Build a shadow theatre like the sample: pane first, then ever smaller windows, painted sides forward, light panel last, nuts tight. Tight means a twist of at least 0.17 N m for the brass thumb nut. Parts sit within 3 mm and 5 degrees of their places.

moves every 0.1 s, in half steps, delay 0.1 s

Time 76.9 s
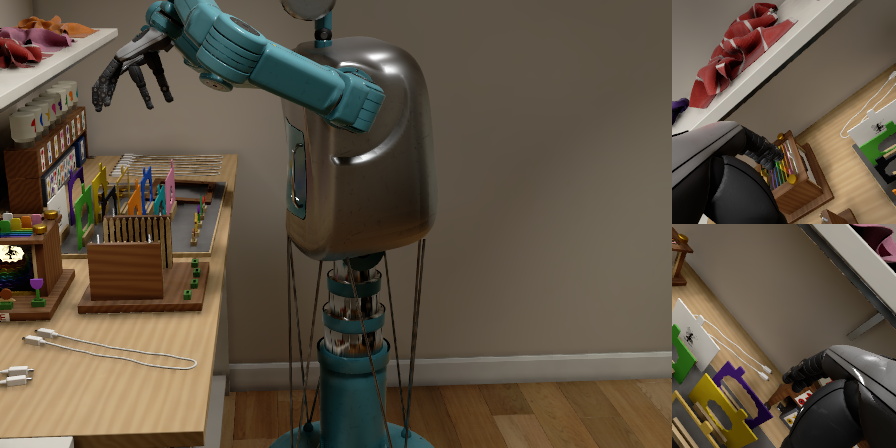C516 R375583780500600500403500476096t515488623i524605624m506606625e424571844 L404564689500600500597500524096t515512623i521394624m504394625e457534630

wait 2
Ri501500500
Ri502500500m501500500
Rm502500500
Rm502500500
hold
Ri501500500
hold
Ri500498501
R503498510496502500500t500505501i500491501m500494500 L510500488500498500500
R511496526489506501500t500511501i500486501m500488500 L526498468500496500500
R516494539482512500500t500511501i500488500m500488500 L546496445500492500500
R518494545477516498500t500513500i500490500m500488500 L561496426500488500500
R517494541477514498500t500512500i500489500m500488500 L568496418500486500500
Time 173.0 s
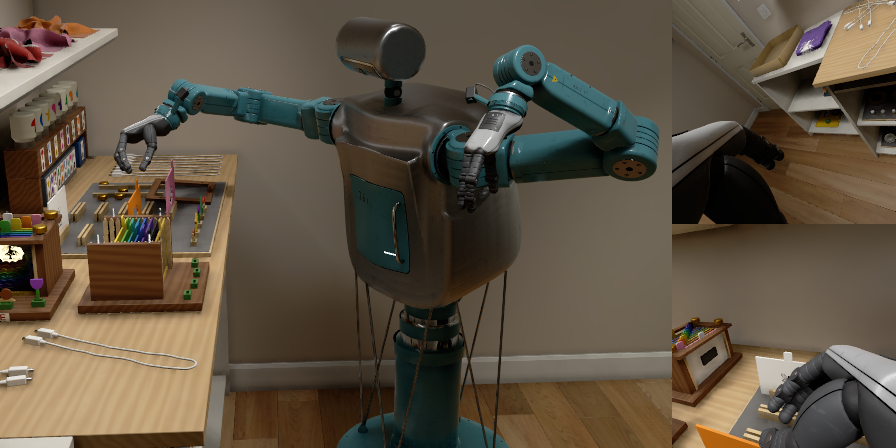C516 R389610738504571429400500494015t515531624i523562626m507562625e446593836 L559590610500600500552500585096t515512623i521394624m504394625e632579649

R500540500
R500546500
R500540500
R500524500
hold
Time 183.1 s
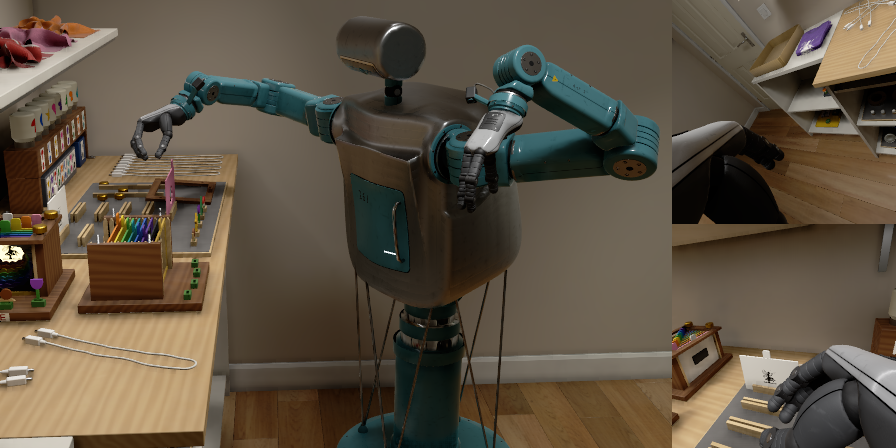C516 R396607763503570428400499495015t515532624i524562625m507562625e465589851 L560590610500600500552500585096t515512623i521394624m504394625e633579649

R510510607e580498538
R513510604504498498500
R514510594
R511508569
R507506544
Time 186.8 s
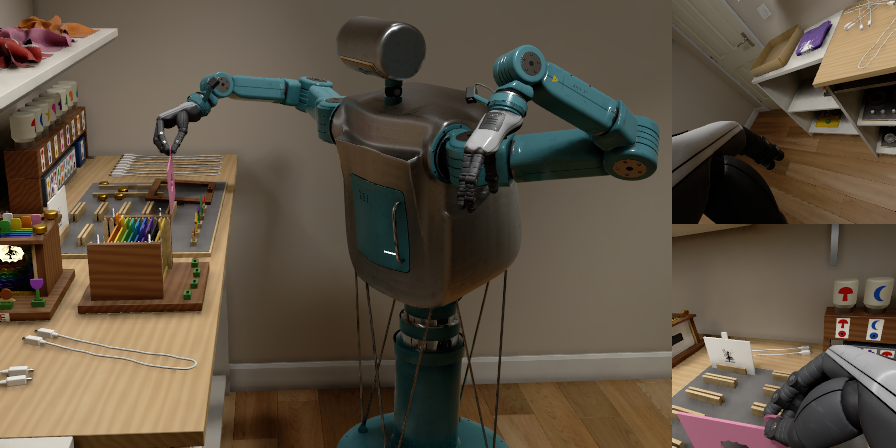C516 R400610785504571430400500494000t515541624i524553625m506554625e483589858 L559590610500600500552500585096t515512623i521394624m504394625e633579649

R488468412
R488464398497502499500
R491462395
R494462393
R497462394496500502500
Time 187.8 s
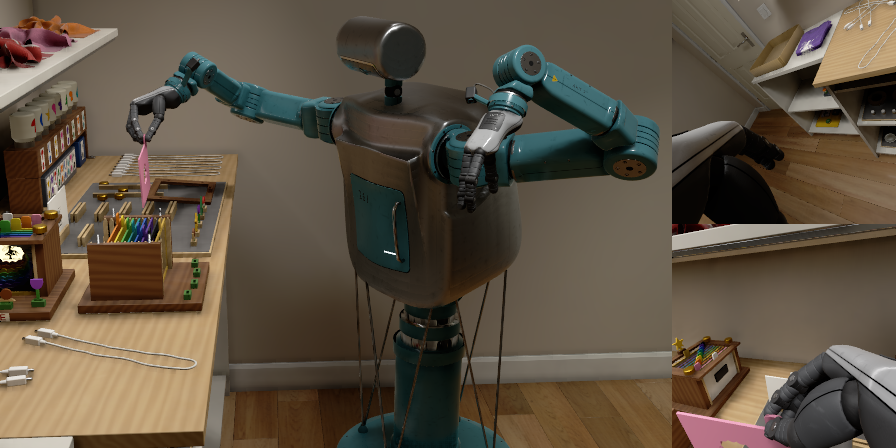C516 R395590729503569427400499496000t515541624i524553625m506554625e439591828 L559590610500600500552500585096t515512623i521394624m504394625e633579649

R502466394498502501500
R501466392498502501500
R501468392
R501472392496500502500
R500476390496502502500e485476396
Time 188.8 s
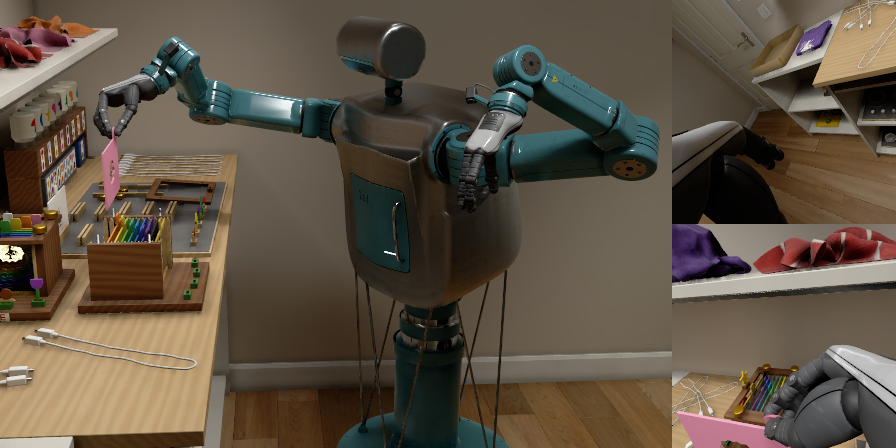C516 R393579674500567425400498498000t515541624i524553625m506554625e426582773 L559590610500600500552500585096t515512623i521394624m504394625e633579649

R498534470
R499526494
R499514503
hold
hold
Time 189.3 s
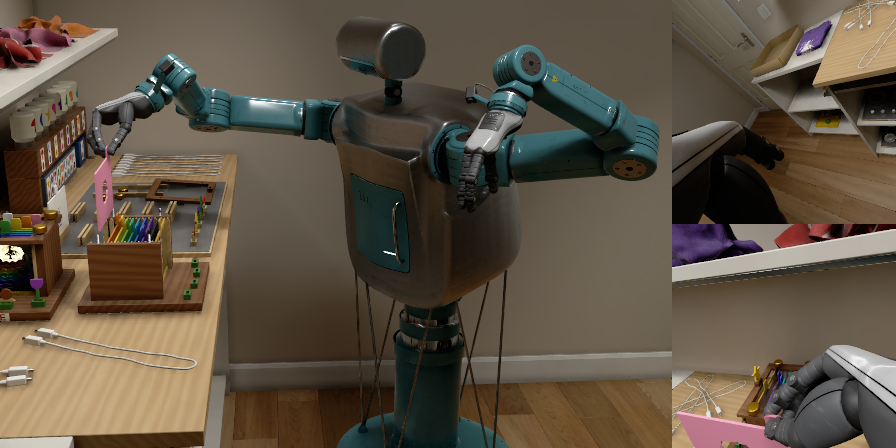C516 R393585668500566425400498498000t515541624i524553625m506554625e426585771 L559590610500600500552500585096t515512623i521394624m504394625e633579649

R500500500
R500508500
R503524501499502498500
R504534500
R502534499
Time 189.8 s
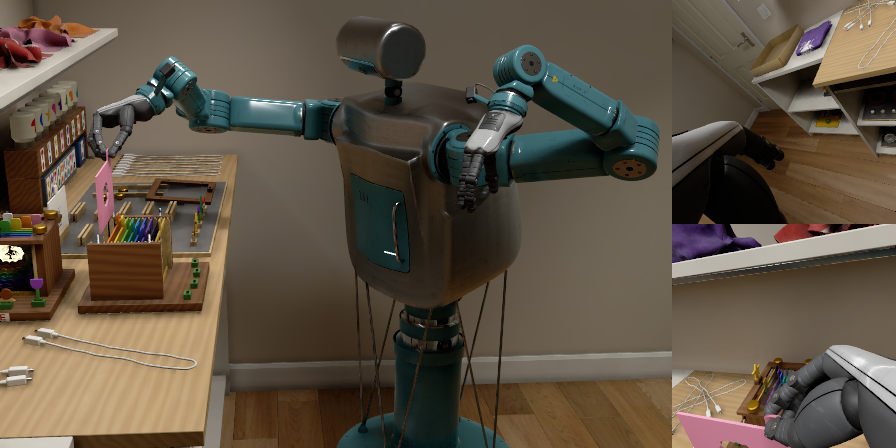C516 R393588668500566425400498499000t515541624i524553625m506554625e426587772 L559590610500600500552500585096t515512623i521394624m504394625e633579649

R502522499
R500510500
R500502500
hold
hold
R500512500
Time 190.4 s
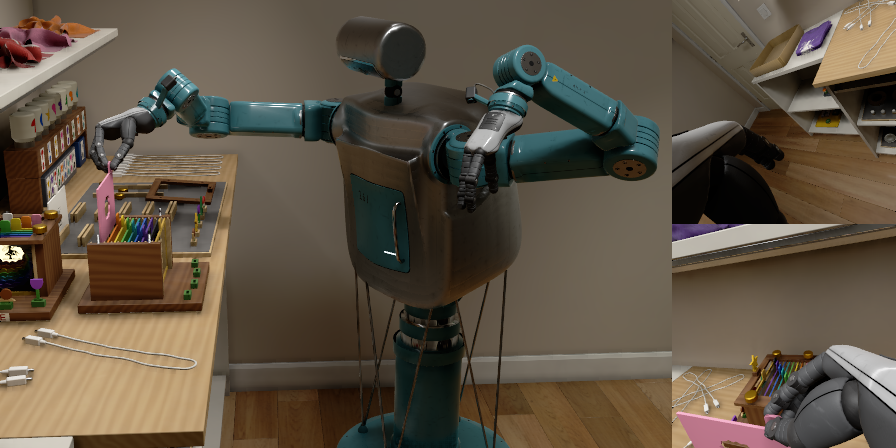C516 R393592668500566425400498499000t515541624i524553625m506554625e426589772 L559590610500600500552500585096t515512623i521394624m504394625e633579649

R500526500
R498546501e497518513
R498558501
R500566500
R502568499
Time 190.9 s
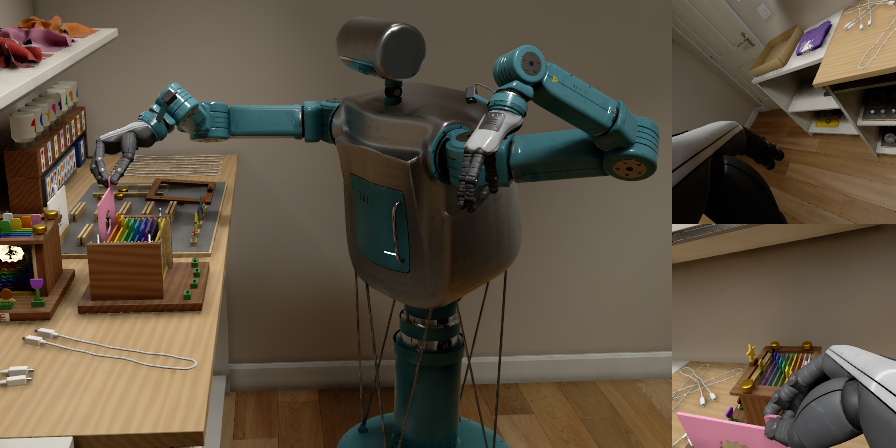C516 R393604668500566425400498499000t515541624i524553625m506554625e426595774 L559590610500600500552500585096t515512623i521394624m504394625e633579649

R500558500
R501546502
R501534502
R500524500t501512496i498493497m500494497
Rt500504499i499498499m500498499
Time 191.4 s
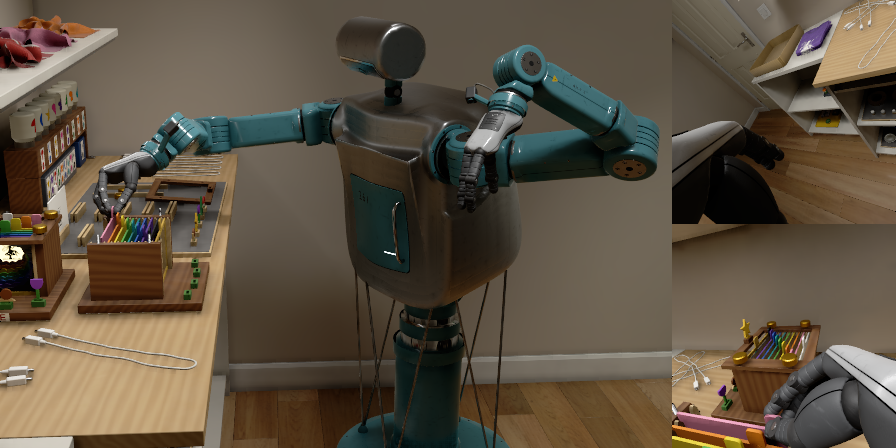C516 R393615668500566425400498499000t515541624i524553625m506554625e426602776 L559590610500600500552500585096t515512623i521394624m504394625e633579649

Rt500499500i500501500m500501500
Rt500499500i500502500
Rt500498500i500502500m500502500
Rt500497500i500502500m500502500
Rt500494500i500505500m500505500
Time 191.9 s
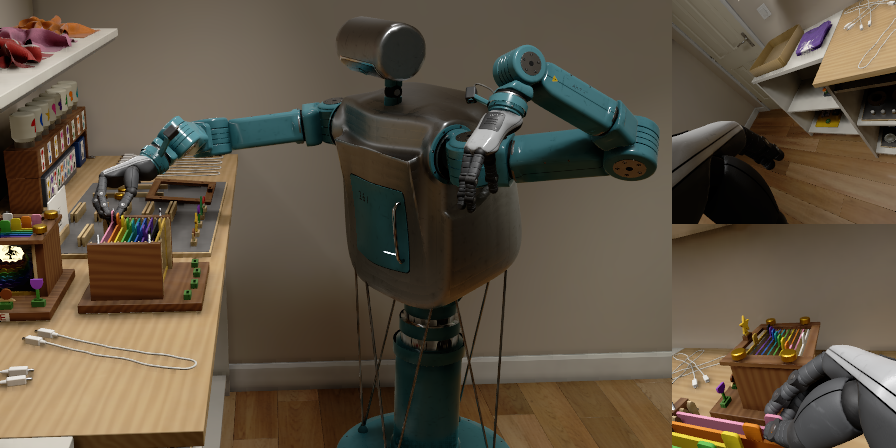C516 R393616668500566425400498499002t515539624i524556625m507556625e426602776 L559590610500600500552500585096t515512623i521394624m504394625e633579649

Rt501494500
R500502500t501494500m500503500
Rt500498500e499494503
hold
hold
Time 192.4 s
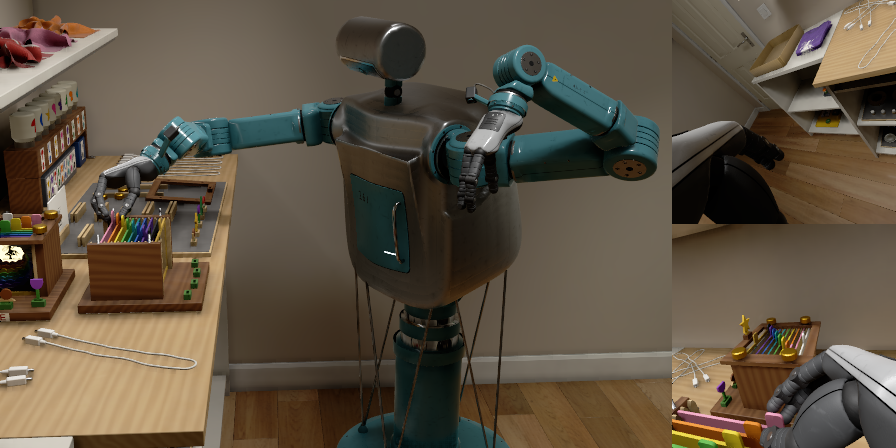C516 R393616668500566425400498499013t515532624i524561625m507561625e426601776 L559590610500600500552500585096t515512623i521394624m504394625e633579649

R500500500
hold
hold
R500482500
R498464501t500499500i500501500m500501500
R496452505
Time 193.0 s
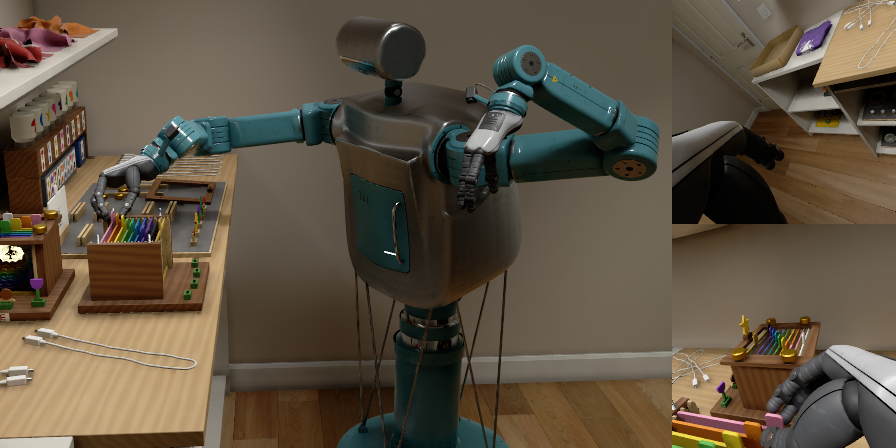C516 R393613668500566425400498499013t515533624i524561625m507561625e426599776 L559590610500600500552500585096t515512623i521394624m504394625e633579649

R488450515
R466462540503498501500
R444476567e494482555
R432492582502498499500
R431500585504498498500
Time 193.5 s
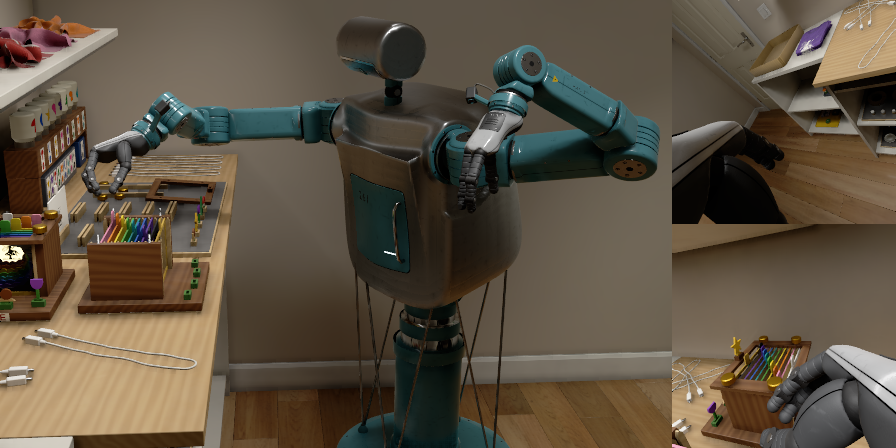C516 R385604679500567425400498498015t515532624i524562625m507562625e425595785 L559590610500600500552500585096t515512623i521394624m504394625e633579649

R430508583504498498500
R430508583504498498500
R431508585504498498500e505496549
R430508583504498500500e506494542
R430508583e506498533
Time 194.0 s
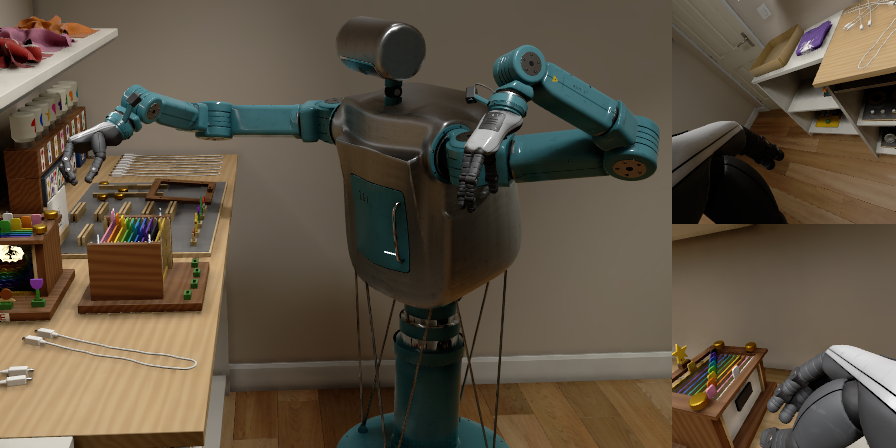C516 R365606704503569428400500495015t515532624i524562625m507562625e426595799 L559590610500600500552500585096t515512623i521394624m504394625e633579649

R432510582502498499500e507504528
R436512578502498499500e506504520
R444514569e501502511
R457510551503500501500
R473506534
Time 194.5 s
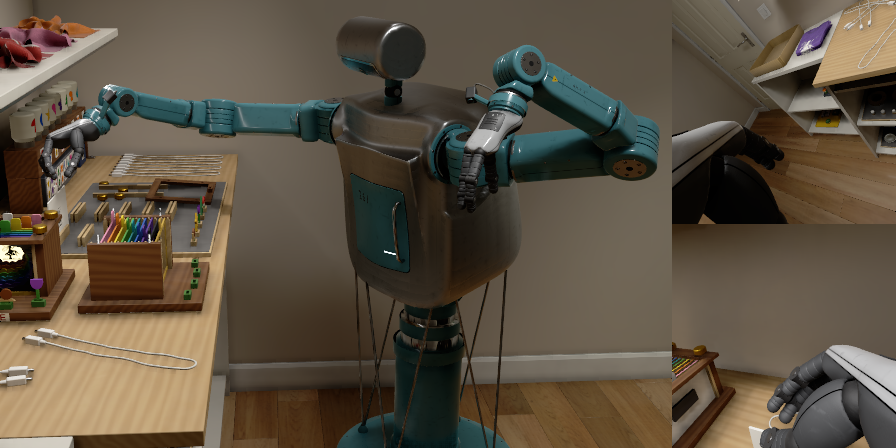C516 R351609722505570429400501494015t515532624i524562625m507562625e427596803 L559590610500600500552500585096t515512623i521394624m504394625e633579649

R488504515
hold
hold
hold
hold
R498520501501500497500
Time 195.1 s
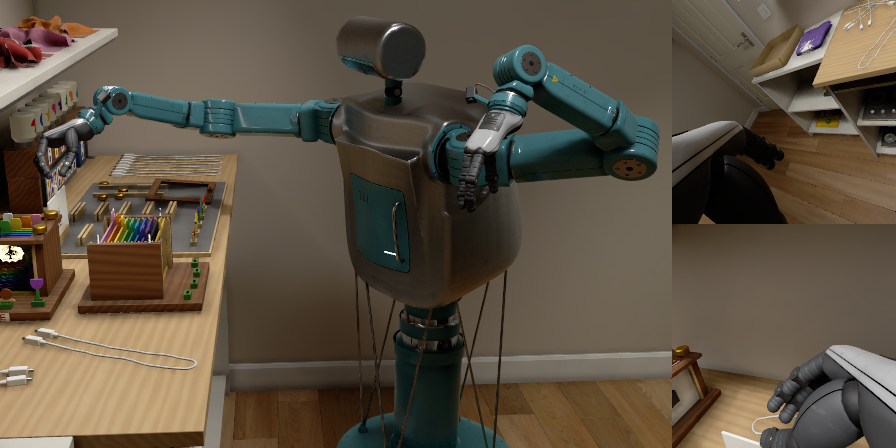C516 R348610725504571429400500494015t515532624i524562625m507562625e427596803 L559590610500600500552500585096t515512623i521394624m504394625e633579649

R496540502
R497546499501500497500
R500538500
R500522500
R500508500
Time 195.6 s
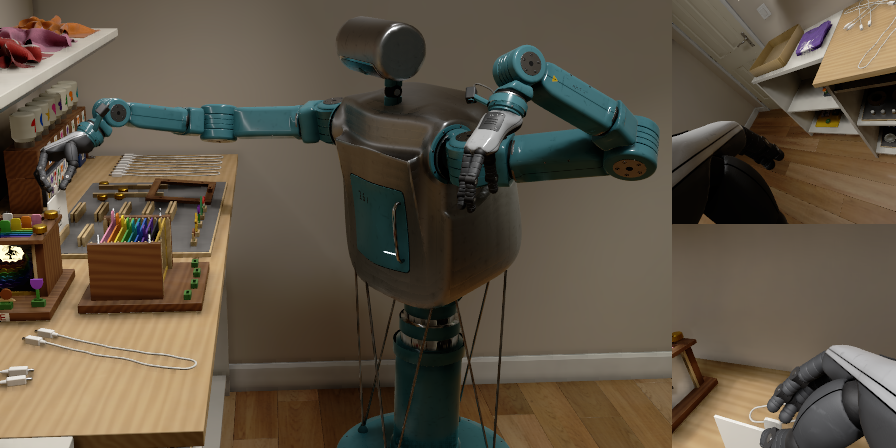C516 R348619726506571430400502494015t515532624i524562625m507562625e428599803 L559590610500600500552500585096t515512623i521394624m504394625e633579649

hold
Rt500502500i500497500m500497500
R500500500t500505500i500495500m500495500
Ri500495500
Rt500504500i500494500m500495500
